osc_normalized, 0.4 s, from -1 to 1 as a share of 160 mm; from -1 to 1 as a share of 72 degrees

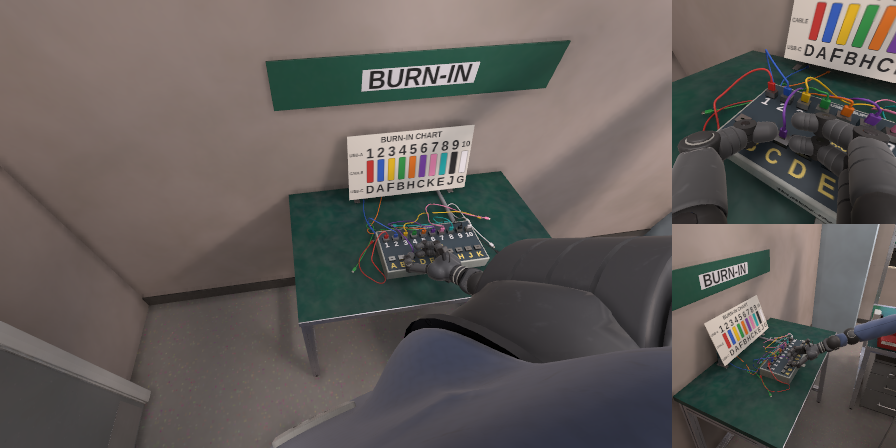R 455 -610 80, 90 1 -44, 0 -100 -2, 14, tips 0 -19 159, 15 18 160, -15 17 160. Base. Head -35 50. Camera 112 -53 952, 53 -36 -77, -57 -82 0

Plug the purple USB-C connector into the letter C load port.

[-0.011, -0.004, 0.041, 0.000, 0.000, 0.000, 0.83, 0.000, 0.008, -0.001, 0.000, -0.011, 0.000, 0.000, 0.000, 0.000, 0.000, 0.000, 0.000, 0.000, 0.000]
